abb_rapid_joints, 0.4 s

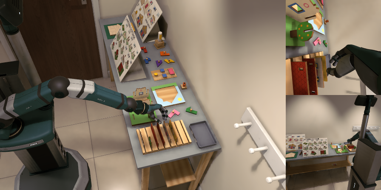R joints -86 57 70 -5 -45, 135 785 912, 46 41 -79, -50 85 15, 18, tips 16 30 124, 21 63 125, 4 63 125. Torso joints 617. Base. Camera 889 469 2072, -63 17 -76, 24 97 1
MoveAbsJ [-85.5,57.3,70.0,-4.8,-45.3], vmax, fine, tool0;
g_MoveTo 17.8;
Set_thumb [15.5,30.2,124.0];
Set_index [21.5,63.1,125.3];
Set_middle [4.2,62.9,125.1];
Set_torso [616.9];
Set_base [0.0,0.0,0.0];

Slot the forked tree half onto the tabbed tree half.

MoveAbsJ [-85.4,57.4,69.9,-4.7,-45.3], vmax, fine, tool0;
g_MoveTo 18.0;
Set_thumb [14.9,30.1,123.9];
Set_middle [4.2,62.7,125.0];
Set_base [-126.7,11.7,-10.9];
